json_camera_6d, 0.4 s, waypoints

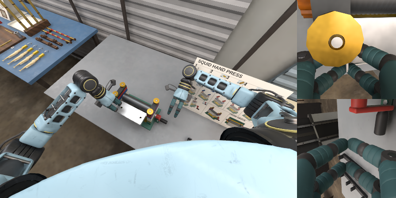R 125 75 588, -37 92 14, 27 -4 96, 0, tips 18 -5 130, 19 8 130, -19 6 130, -19 -7 130. L -172 41 597, 25 48 84, 85 31 -43, 0, tips 19 7 130, 19 -6 130, -19 -7 129, -19 7 129. Base. Camera 672, 0 -47 -88
{"right": {"position": [0.125, 0.075, 0.588], "rotation": [-0.889, -0.396, 0.230, 0.266, -0.037, 0.963], "gripper": 0.000, "thumb": [0.018, -0.005, 0.130], "index": [0.019, 0.008, 0.130], "middle": [-0.019, 0.006, 0.130], "ring": [-0.019, -0.007, 0.130]}, "left": {"position": [-0.172, 0.041, 0.597], "rotation": [0.467, -0.822, 0.327, 0.847, 0.310, -0.432], "gripper": 0.000, "thumb": [0.019, 0.007, 0.130], "index": [0.019, -0.006, 0.130], "middle": [-0.019, -0.007, 0.129], "ring": [-0.019, 0.007, 0.129]}, "base": [0.000, 0.000, 0.000]}

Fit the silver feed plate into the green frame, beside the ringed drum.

{"right": {"position": [0.125, 0.075, 0.588], "rotation": [-0.889, -0.396, 0.229, 0.265, -0.038, 0.963], "gripper": 0.000, "thumb": [0.018, -0.003, 0.130], "index": [0.019, 0.005, 0.129], "middle": [-0.019, 0.002, 0.129], "ring": [-0.019, -0.004, 0.129]}, "left": {"position": [-0.173, 0.047, 0.606], "rotation": [0.467, -0.822, 0.326, 0.846, 0.308, -0.435], "gripper": 0.001, "thumb": [0.019, -0.025, 0.106], "index": [0.019, 0.036, 0.090], "middle": [-0.019, 0.034, 0.091], "ring": [-0.019, -0.033, 0.095]}, "base": [0.000, 0.000, 0.001]}
